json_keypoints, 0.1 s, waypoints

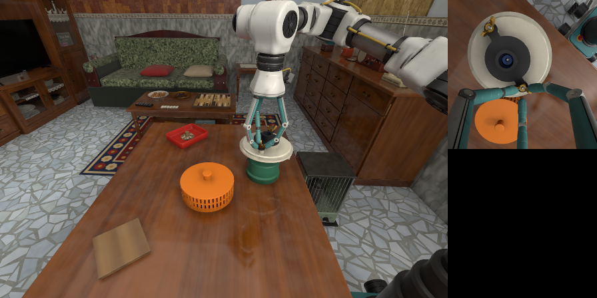R 470 -246 161, 0 0 -100, -18 98 0, 19, tips 0 -15 199, 16 8 200, -13 7 200. Base. Camera 549 249 470, 4 -83 -56, -100 -5 0
{"arm": {"points": [470.0, -245.9, 281.1, 473.7, -265.5, 161.2, 466.7, -227.1, 161.0], "thumb": [0.0, -14.7, 199.0], "index": [16.0, 8.1, 199.9], "middle": [-13.2, 7.3, 199.8]}, "base": [0.0, 0.0, 0.000]}

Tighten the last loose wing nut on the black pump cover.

{"arm": {"points": [466.2, -246.9, 292.5, 475.3, -274.1, 172.6, 457.4, -220.2, 172.5], "thumb": [0.0, -32.2, 200.1], "index": [10.4, 15.9, 197.0], "middle": [-21.1, 12.3, 199.8]}, "base": [-0.1, -0.7, 0.000]}
